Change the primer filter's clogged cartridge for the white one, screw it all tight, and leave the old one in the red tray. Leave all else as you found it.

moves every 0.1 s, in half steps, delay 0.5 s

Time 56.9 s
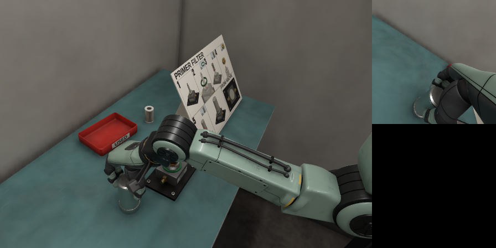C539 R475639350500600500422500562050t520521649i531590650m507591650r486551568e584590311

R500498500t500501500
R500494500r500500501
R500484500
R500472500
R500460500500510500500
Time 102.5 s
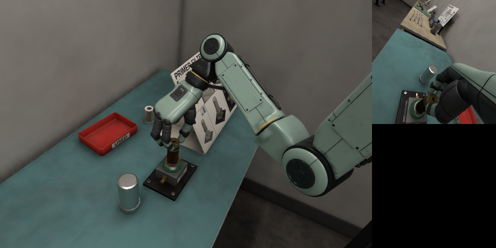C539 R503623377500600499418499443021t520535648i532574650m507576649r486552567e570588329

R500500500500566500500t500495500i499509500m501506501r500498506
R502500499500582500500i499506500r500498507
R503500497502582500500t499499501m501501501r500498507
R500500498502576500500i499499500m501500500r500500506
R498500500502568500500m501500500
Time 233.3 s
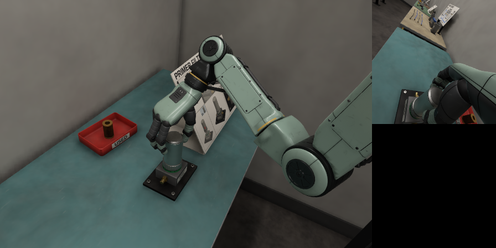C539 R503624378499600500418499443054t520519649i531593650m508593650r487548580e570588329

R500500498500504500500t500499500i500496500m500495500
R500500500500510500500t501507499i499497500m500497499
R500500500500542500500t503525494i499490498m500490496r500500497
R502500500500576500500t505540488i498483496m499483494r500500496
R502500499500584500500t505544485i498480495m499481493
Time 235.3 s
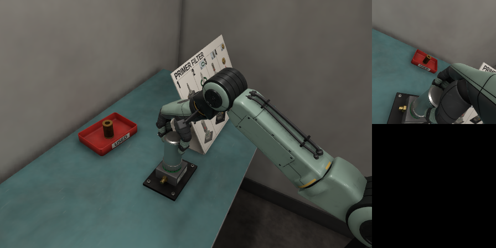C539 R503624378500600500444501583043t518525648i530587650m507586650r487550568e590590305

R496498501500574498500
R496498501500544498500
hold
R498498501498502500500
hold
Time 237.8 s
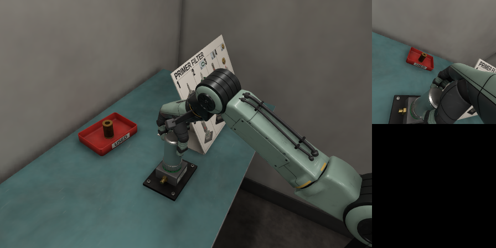C539 R502624377501600499444501583054t519519649i530593650m508593650r487549578e589590306

R501500502500438500500
R502500500498432500500
R500500500498426500500
R500502502499420498500
R500502502499414498500
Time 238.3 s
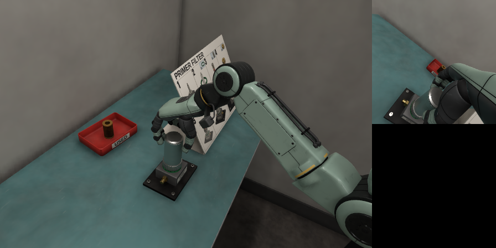C539 R503624377500600500409500542054t520520649i530592650m508593650r487548580e586590306

R500498500498424500500
R500498500498460500500
hold
R500500498499500498500
hold
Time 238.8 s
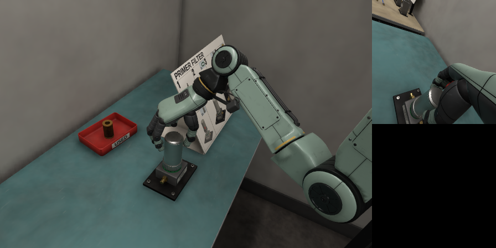C539 R503625377500600501403500475054t520520649i530592650m508593650r487548580e576590320

R500500500t500503500i500497500m500497500
Rt500505500i500495500m500495500
R500500500500502500500i500495500m500494500
R502500499500504500500t500499500i500495500m500494500
R502500499500504500500t499500500i500499500m500499500
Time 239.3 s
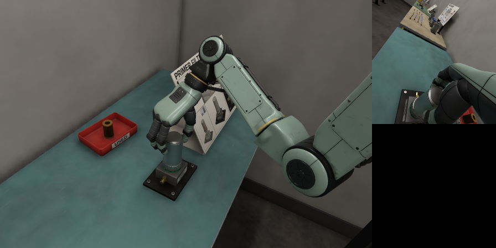C539 R503624378500600500418500443054t520520649i530592650m508593650r487548580e570588329

R500500498500504500500t501514498i500494499m500494498r500500499
R502500499500518500500t503531493i499486497m499486495r500500496
R502502500500554500500t505545485i498479494m499479492
R500500498500580500500r500500496
R500500498502582500500t505544485i497477494m499478492r500500497
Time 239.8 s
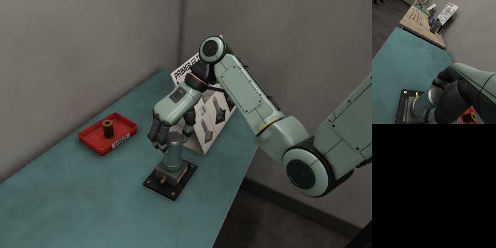C539 R503624378500600500417500445047t519522649i531588650m508588650r487548580e570588329

R500500498502578500500r500500497
R499500498502572500500t506543485r500501497
R500500500502566500500
R500500500502562500500r500501497
R500500500502560500500
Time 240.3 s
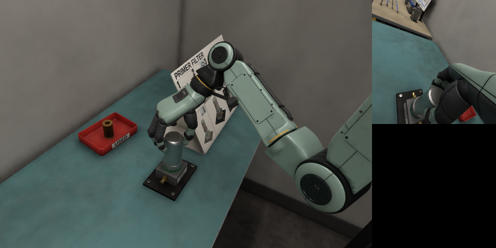C539 R503625377500600499402500479042t519525648i531587650m508587650r487548575e576590320

R500500500500558500500r500501497
R498500500500556500500
R498500500502556499500
R500500500502554499500r500501499
R500500500500554500500
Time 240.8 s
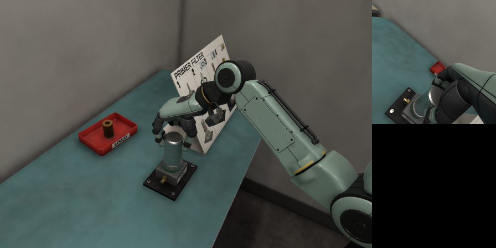C539 R503625377500600500410501544042t519525649i531587650m507586650r487550571e586590306

R500500500500558500500
R500500500500564500500
R498500500500566498500
R498500500500572498500
R500500500500578500500
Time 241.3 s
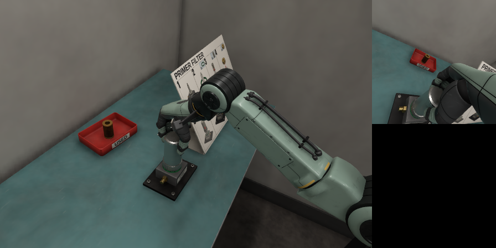C539 R503625377501600500447500585042t519525649i531587650m507586650r487551568e590590306

R500500500498566500500
R500500502499534498500
hold
hold
R500500500t505536489i498481495m500482494
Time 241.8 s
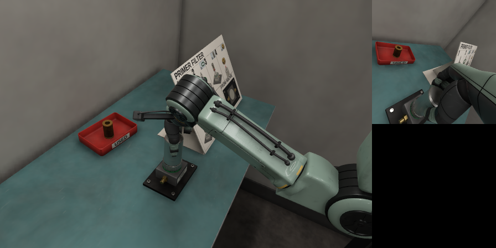C539 R503625377500600500507500600042t519525649i531587650m507586650r487551567e581590312

R500500500500498500500t502514497i499493498m500493498
R500500500500496500500t499500500i499500500m499500500
Rt499500500i500501500m500501500
R500500500500494500500t499500500
R500500500500486500500t500500499i500501500m500501500
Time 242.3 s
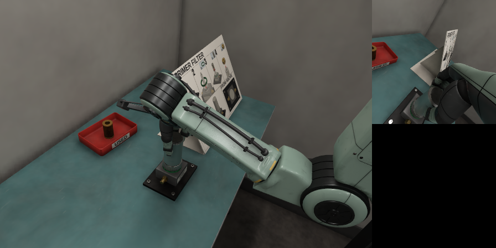C539 R503625377500600500536500593042t519525649i531586650m507586650r487551567e572590316

R500500500500458500500t500499500i500502500m500502500
R500500500500430500500t500494500i500506500m500506500r500499503
R502500499500424500500t500495500i500505500m501507499r500499506
R502498499500430502500t500498500i500502500m501503500r500499506
R500500500500434502500t500502500i500499500m501499500r500499507
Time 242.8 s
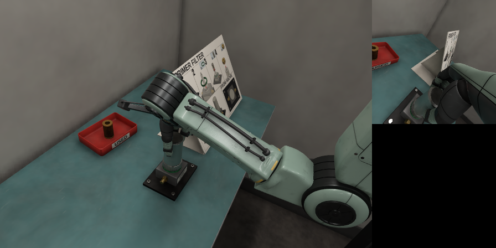C539 R503625377500600500533500594047t519522649i531588650m507588650r487551567e573590315

R500500500500438502500r500499506
R500500500500442502500r500499505
R500500500501442502500
R502500500501444502500
R500500500500444502500
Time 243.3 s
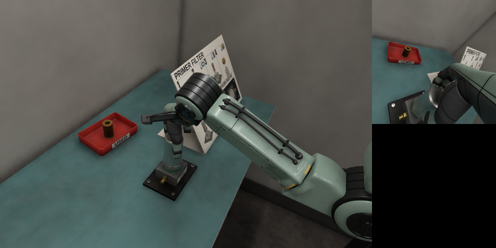C539 R503625377501600499477501597058t519517649i531594650m508595650r487550573e586590309

R500500500498444501500
R500500502498444500500
R500500502500440500500
R500500500500438500500
R500500500498434500500
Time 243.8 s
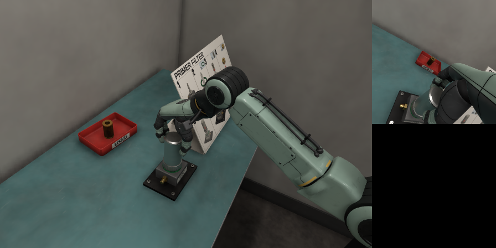C539 R503625377501600500428501569054t519519649i531593650m508593650r487549580e590590305

R500500500498426500500
R500500502498420500500
R500500502498414500500
R500500502498424500500
R502498500498458500500
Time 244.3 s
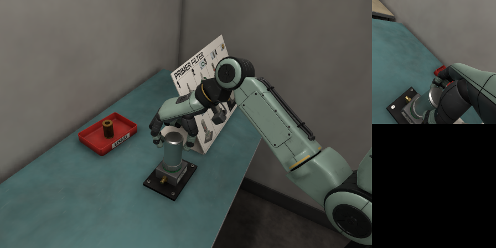C539 R503625377501600500402501519054t519519649i531593650m508593650r487549580e583590310

hold
R500500498499500498500
R500500498
Rt500502500i500497500m500497500
Rt500505500i500495500m500495500
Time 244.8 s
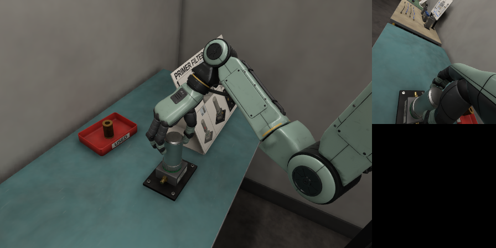C539 R503625377499600501415500448054t519519649i531593650m508593650r487549580e571589327

R500500500500502500500i500495500m500495500
R500500500500504500500t500499500i500495500m500495500
R500500500500504500500t500504499i499498499m500498499
R500500500500504500500t502522496i499490498m499491497r500500498
R502500500500520500500t504538490i498483496m499484494r500500496
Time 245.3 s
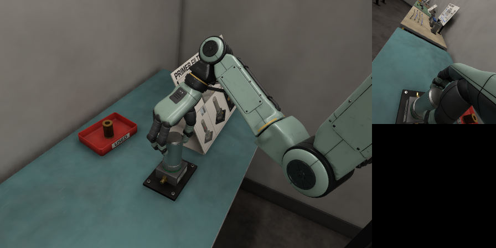C539 R503624377500600500418500443053t519520649i531592650m508592650r487549580e570588329

R500500500500554500500t505544486i498479495m499480493
R500500498500578498500r500500497
R500500498502582500500t505543485i497477494m500478493r500500497
R498500500502578500500r500500497
R500500500502572500500r500500497
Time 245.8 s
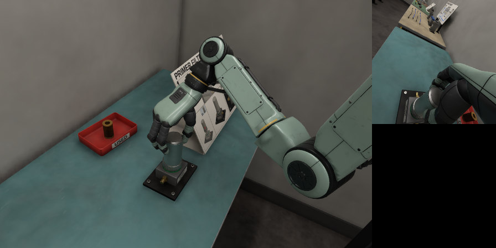C539 R503625377500600500416500446046t519522648i531587650m508588650r487549579e571588328

R500500500502566500500i497478494r500501497
R500500500502562500500
R500500500502558500500m499478492r500501497
R500500500502556499500
R500500500500556498500
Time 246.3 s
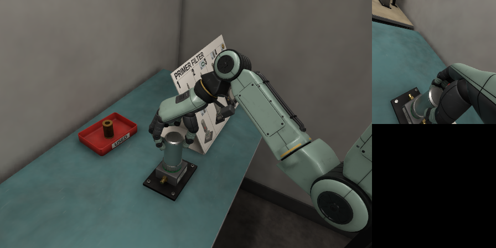C539 R503625377501600499400501509043t518525648i531586650m508587650r487549573e581590313

R500500500500556500500r499501498
R500500500500556500500
R500500500500556500500
R500500500500558498500
R500500500500562498500
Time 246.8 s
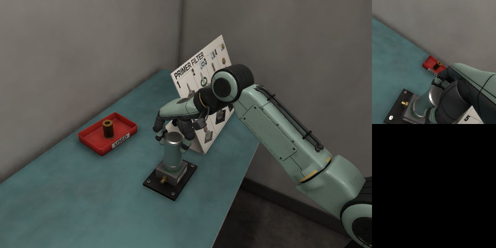C539 R503625377501600500422501563043t519525648i532586650m508587650r487550569e589590305

R500500500500566500500
R500500500500572500500
R500500500500580498500
R500500500499566498500
R500500500499532498500
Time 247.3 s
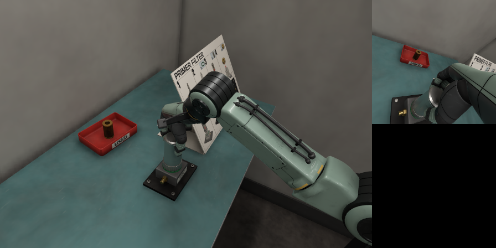C539 R503625377501600500467500594043t519525648i532587650m508587650r486551567e588590308

R502500500500508500500
Rt507543485r500501500
hold
R500500500t503525494i498487497m499488496
R500500500500498498500t499502500i500499500m500499500r500499500
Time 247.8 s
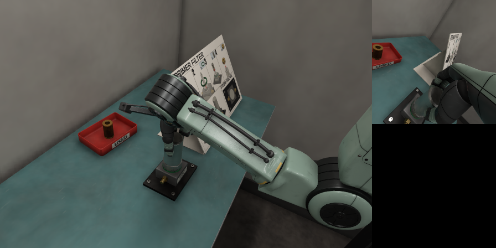C539 R503625377500600500533500594043t519525648i532587650m508587650r486551567e573590315

Rt499500500i500501500m500501500
R500500500500496500500t499500500
R500500500500494500500t499500500m500501500
R500500500500492500500i500501500
R500500500500476500500t500497499i500504500m500504500
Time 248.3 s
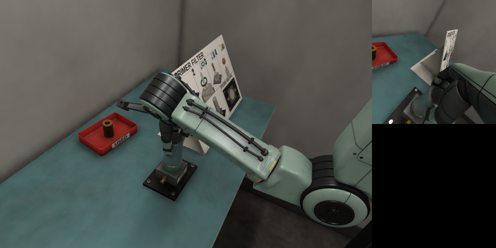C539 R503625377500600500536500593043t519525649i532587650m508587650r486552567e572590316

R500500500498446500500t500495499i499506500m500506500r500498505
R502500499498428501500t501497500i499504500m500504500r501498509
R502500499500428502500t501500500i499500500m500501500r501498509
R502498500501432502500m500498500r500499507
R500500502501434502500r500500504
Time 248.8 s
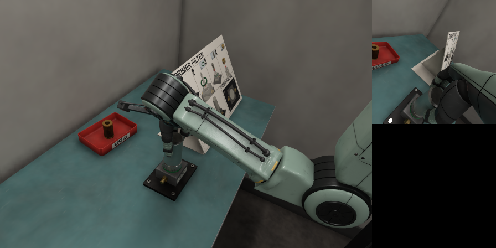C539 R503625377501600500532500595048t519521649i532589650m508590650r486551567e573590315

R498500500500438502500
R500500500500442502500
R502498500500444502500
R500498500500444502500
R500500502500444502500
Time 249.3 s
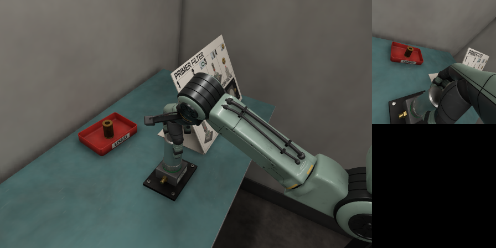C539 R503625377502600499472501596055t519519648i531593650m508594650r487548577e587590309

R500500502500446502500
R500500500500444502500r500500501
R500500500498440500500
R500500502498436500500
R500500502498430500500
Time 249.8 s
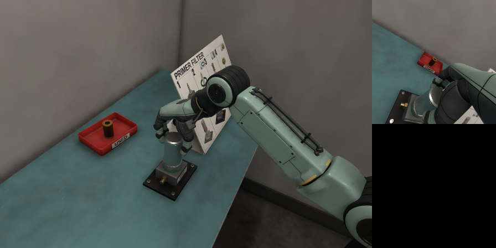C539 R503625377501600500425501566054t519519648i531593650m508593650r487549579e589590305

R500500500498424500500
R500500500498416500500
R500500500498412500500
R501500502498438500500
R500500502499474498500
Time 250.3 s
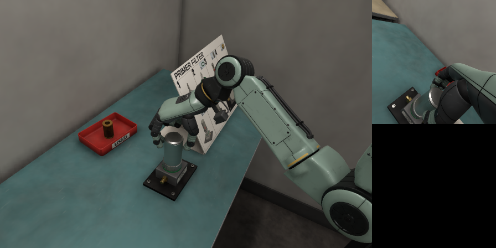C539 R503625377501600500401501514054t519519648i531593650m508593650r487549580e582590311

hold
hold
hold
R500500500
Rt500502501i500498500m500497500
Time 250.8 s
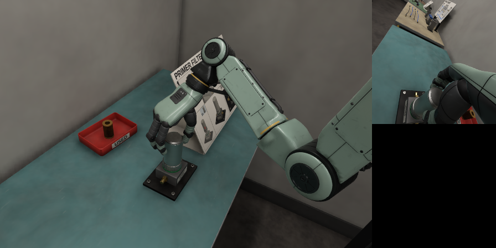C539 R503625377500600500416500445054t519519648i531593650m508593650r487549580e571589328

R500500500500502500500t500504501i500495500m500495500
Rt500505500i500495500m500495500
R502500500500502500500t500505500i500495500m500495500
R502500500500504500500t500502500i500499500m500499500
R500500500500504500500t502519496i499491498m500491497r500500498
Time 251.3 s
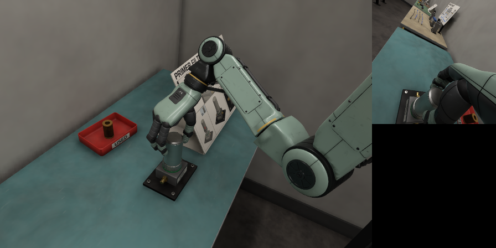C539 R503625377501600500418501443054t519519648i531593650m508593650r487549580e570588329

R500500500500514500500t503535490i498483496m500483494r500500496
R500500500500544500500t505544485i498478494m499479492
R500500500500570500500r500500496
R500500498502580500500t504543485i497477494m499478492r500500497
R500500498502578500500r500500497
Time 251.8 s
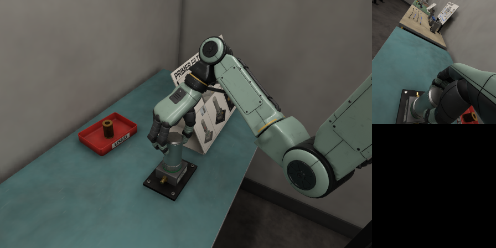C539 R503625377501600500416501445047t519522649i531588650m508588650r487549580e570588329

R498500500502574500500r500501497
R500500500502568500500
R500500500502564500500t505543485r500501497
R500500500502560500500
R500500500502556500500r500501497
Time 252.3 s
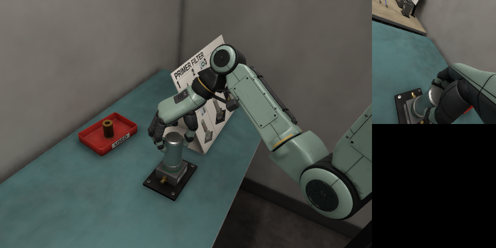C539 R503625377501600499401501489042t519525649i531587650m507587650r487549574e578590317

R500500500500554500500
R500500500500552500500
R500500500502552499500r500501499
R500500500502552499500
R500500500500550500500
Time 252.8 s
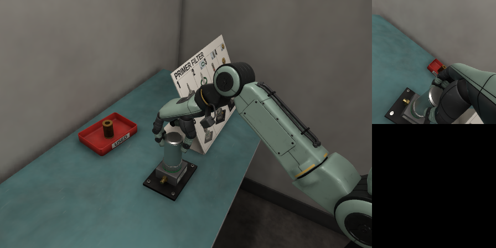C539 R503625377501600499414501551042t519525649i531587650m507587650r487550570e587590305

R500500500500552500500
R500500500500552500500
R500500502500552498500
R502500500500552498500
R504500501500550498500t511543485m499477492
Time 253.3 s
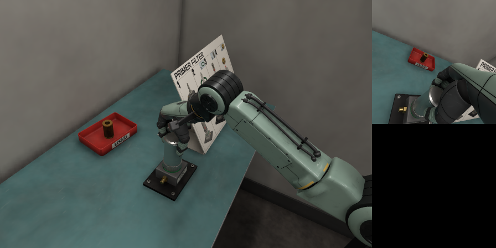C539 R503625377501600500451500587042t519525649i531587650m507587650r487551568e590590306

R506500501500532500500
Rt517543485m498476491
hold
R502498500500500500500t520544485m498475491
R500498500
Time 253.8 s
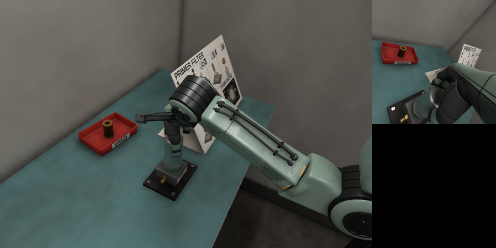C539 R502625377500600500497500600042t512525648i532585650m508588650r487552568e583590311

Rt518544484i495478494m500478492
hold
Rt519545484
Rt513530492i497485496m500485495
Rt503507499i499496499m500496499
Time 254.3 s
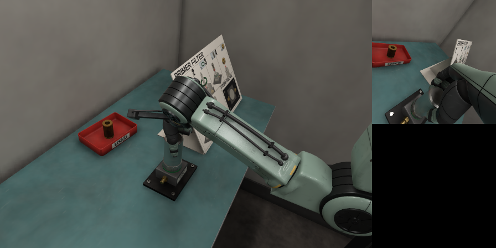C539 R502625377500600501508499600041t512525648i533585650m507587650r487552568e580590312

Rt500499500i501500500m499500500
Ri500501500m500501500
Rt501500500
Rt501500500i500501500m500501500
Rt501498500i500503500m500503500
Rt504493500i499508500m501507500r500498504
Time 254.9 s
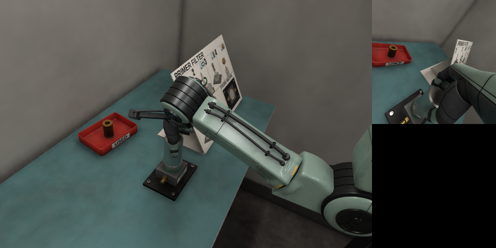C539 R503625377499600501508499600043t513524648i532586650m507587650r487552568e581590312

Rt506491500i499509500m501510500r500499506
Rt505492500i499510500m501511500r500499506
Rr500499507
Rm500502500r500499506
Rt501499501m500499500r500499504
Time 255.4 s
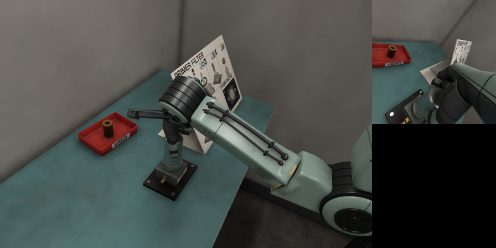C539 R502625377499600501509499600048t512521648i532588650m507590650r487552568e580590313

Rr500499502
R500498500t501500500
R500496500
R500492500
R500480500
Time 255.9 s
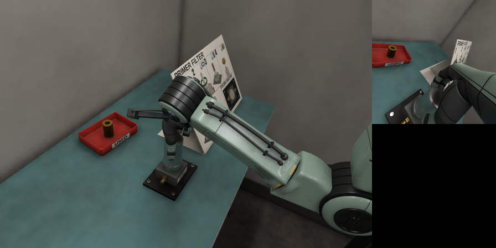C539 R502625377499600501509499600070t518512648i531601650m508602650r487549578e580590313

R500466500500494502500
R502458500498480508500
R504458501495470513500
R506458501494468515500
R506456499494466515500
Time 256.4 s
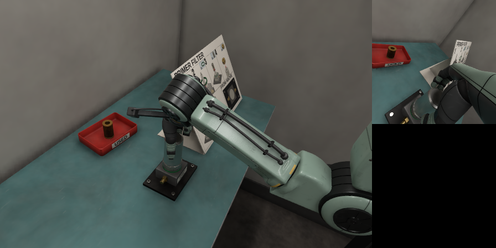C539 R502623377500600501509499600070t519512648i531601650m508601650r487548580e580590313

R507458498495466513500
R512460495495466513500
R516462492494466515500
R522466487494466515500
R527468484494466515500
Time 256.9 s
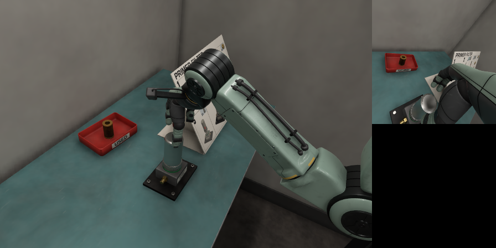C539 R503612377490599496486503599070t519511648i531601650m508601650r487548580e584590311

R527470484494466515500
R527472484495468513500
R527474484495468513500
R525474483493466513500
R522478487493470511500
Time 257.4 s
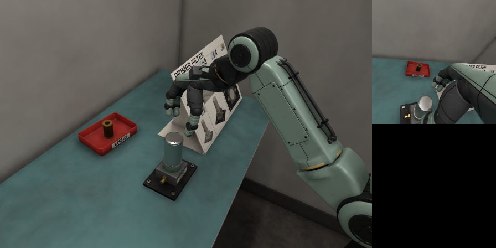C539 R507601374480597485454504588070t519511648i531601650m508601650r487548580e587590306

R512488493497484505500
hold
hold
hold
hold
